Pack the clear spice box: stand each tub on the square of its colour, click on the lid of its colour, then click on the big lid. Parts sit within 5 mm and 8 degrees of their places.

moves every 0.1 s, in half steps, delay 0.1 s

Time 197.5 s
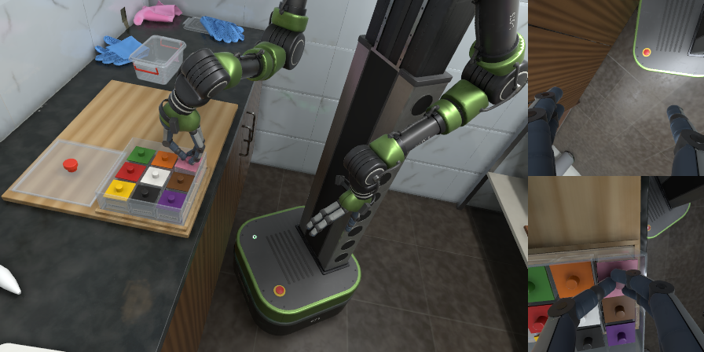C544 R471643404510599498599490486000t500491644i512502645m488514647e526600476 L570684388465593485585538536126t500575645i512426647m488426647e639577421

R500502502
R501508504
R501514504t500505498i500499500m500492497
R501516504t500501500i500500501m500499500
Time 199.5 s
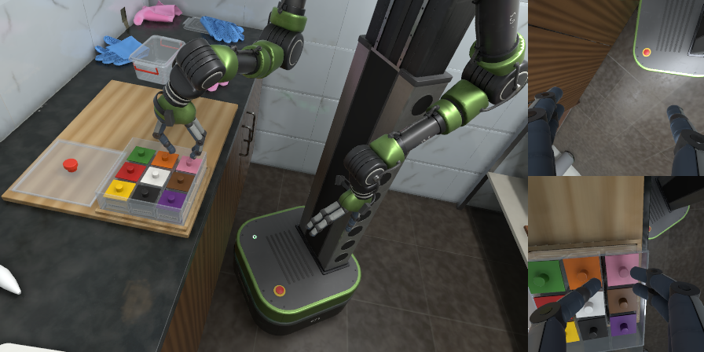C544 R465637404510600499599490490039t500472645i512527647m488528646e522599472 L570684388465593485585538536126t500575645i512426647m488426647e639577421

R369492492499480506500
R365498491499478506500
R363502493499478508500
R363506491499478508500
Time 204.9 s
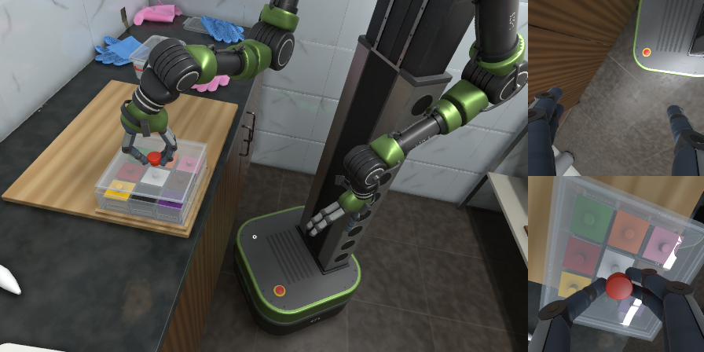C544 R454636391504600503596495527021t500482644i512520646m488520646e516596464 L570684388465593485585538536126t500575645i512426647m488426647e639577421

R489510494
R491506493498500502500
R495508497497500505500
R500510502495500507500i500487496m500488496
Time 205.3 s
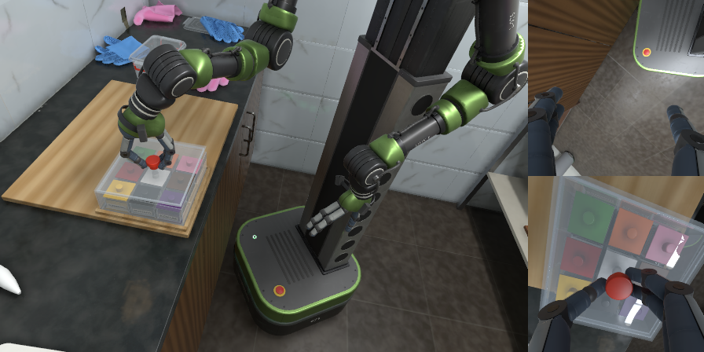C544 R453638390505600504596494526021t500482644i512520646m488520646e515595463 L570684388465593485585538536126t500575645i512426647m488426647e639577420

R502512502493500507500
R503514504
R503518504
R502522502
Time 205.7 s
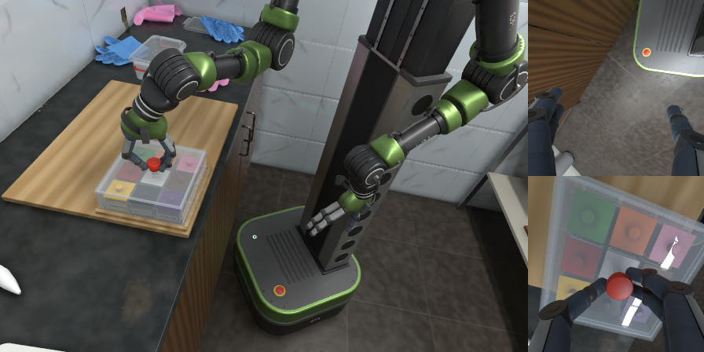C544 R453639391501600501597499526021t500483644i512520646m488521646e517596466 L570684388465593485585538536126t500575645i512426647m488426647e639577421

R502530502
R502538502m500489497
R502544502
R502544502502500500500
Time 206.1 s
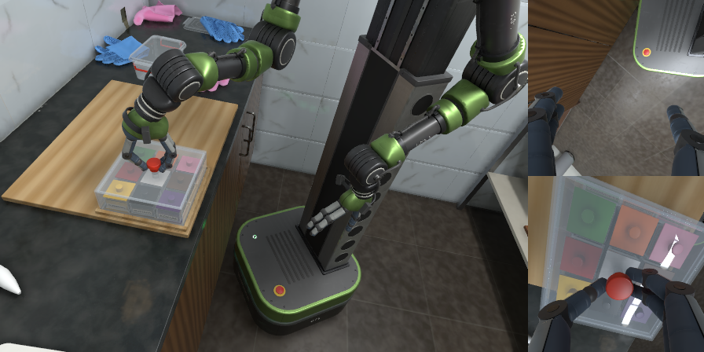C544 R453640391500600500597500526021t500483644i512521646m488520646e517596466 L571684389465593485585538536126t500575645i512426647m488426647e639576420

hold
hold
R500542502
hold
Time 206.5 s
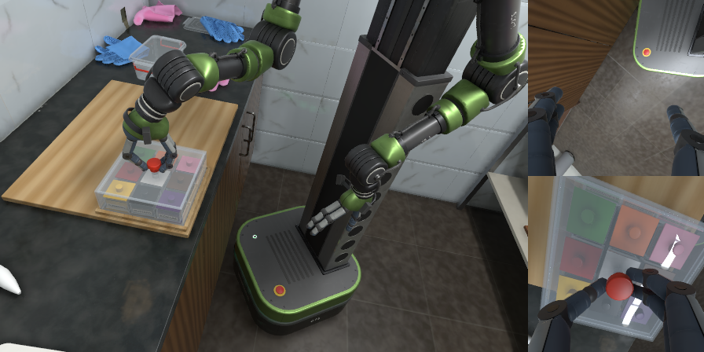C544 R453640391500600500597500526021t500483644i512521645m488521645e517596465 L571684389465593485585538536126t500575645i512426647m488426647e639577420

hold
R502524502
R502508502
R502498502
R502490502
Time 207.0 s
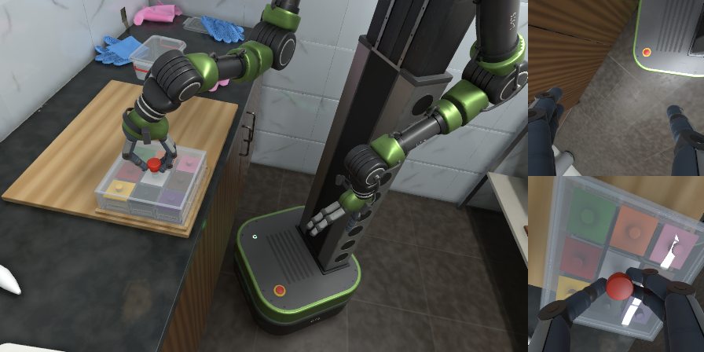C544 R453640391501600501597499526021t500483644i512521646m488521646e517596465 L570684389465593485585538536126t500575645i512426647m488426647e639577420

R502488502
hold
hold
hold
R500494500
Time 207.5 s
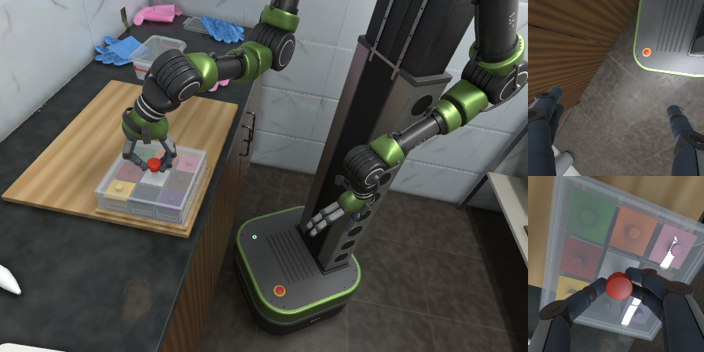C544 R453640391501600501596499526021t500482645i512520646m488520646e517596466 L570684388466593485585537536126t500575645i512426647m488426647e639577421

R500498500t500511496i500491497m500492497
R500500502t500504499i500497499m500497499
R502500502t500499500i500501500m500501500
Rt500498500i500502500m500502500
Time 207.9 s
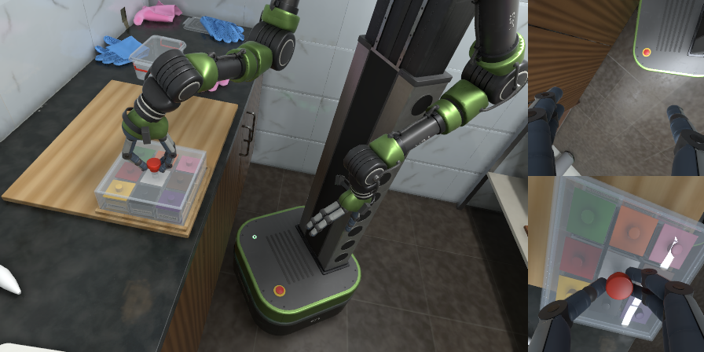C544 R453640391500600501597499526024t500481645i512521647m488522646e517596466 L570684388465593485585538536126t500575645i512426647m488426647e639576421

Rt500496500i500503500m500503500
Rt500496500i500504500m500504500
Rt500492500i500507500m500507500
Ri500507500
Ri500504500m500504500
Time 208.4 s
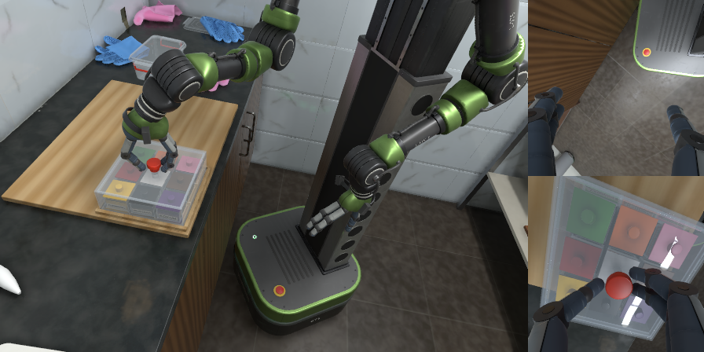C544 R453640391500600501597499526037t500474645i512527647m488527646e517596466 L570684388465593485585538536126t500575645i512426647m488426647e639577421

R500502502i500501500m500501500
R500500502
R500492502t500499501
R500480502i500499500
R500466502m500499500
R501458504
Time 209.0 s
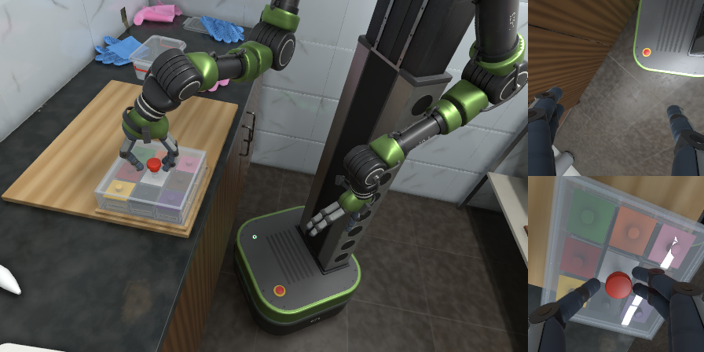C544 R453638391501600501597499526040t500471646i512528647m488528646e517596466 L570684388465593485585538536126t500575645i512426647m488426647e639577421

R503452516
R505448532498500500500
R509440553
R512432569
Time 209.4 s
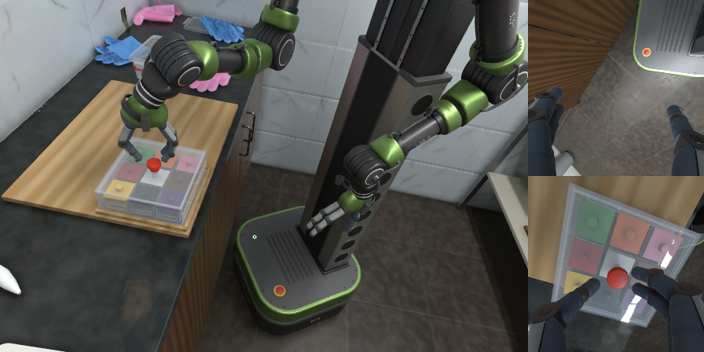C544 R454630393500600500597500526040t500471646i512528647m488528646e518597467 L570684388465593485585538536126t500575645i512426647m488426647e639577421

R514434583
R515440587
R514456581
R511470565
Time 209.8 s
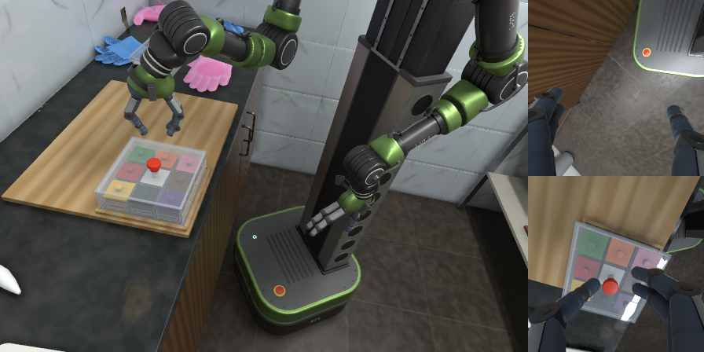C544 R456620406500600500597500526040t500471646i512528647m488528646e521599474 L570684388465593485585538536126t500575645i512426647m488426647e639577421

R507484543
hold
hold
hold
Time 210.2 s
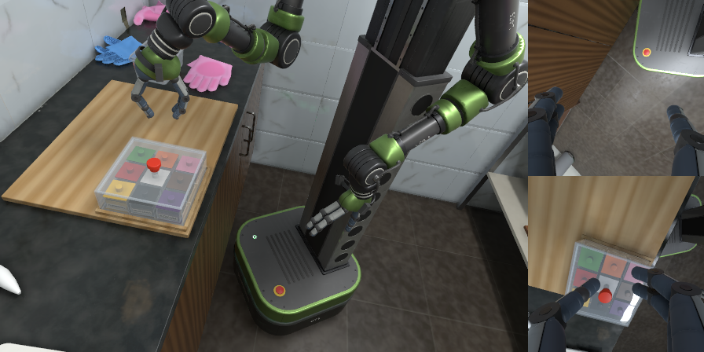C544 R457617413500600500597500526040t500471646i512528647m488528646e522600477 L570684388465593485585538536126t500575645i512426647m488426647e639577421

hold
hold
hold
hold
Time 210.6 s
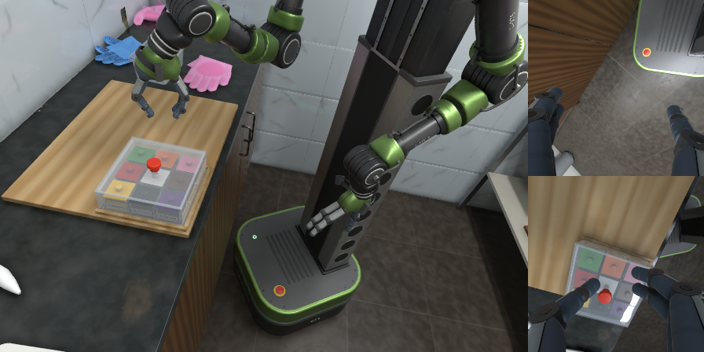C544 R457617413500600500597500526040t500471646i512528647m488528646e522600477 L570684388465593485585538536126t500575645i512426647m488426647e639577420

hold
hold
hold
hold
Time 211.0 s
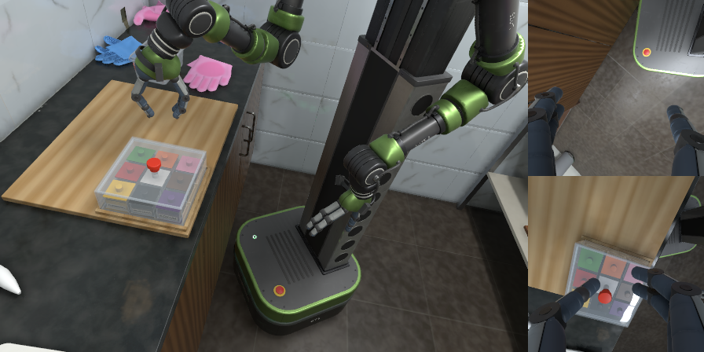C544 R457617413500600500597500526040t500471646i512528647m488528646e522600477 L570684388465593485585538536126t500575645i512426647m488426647e639577420

done
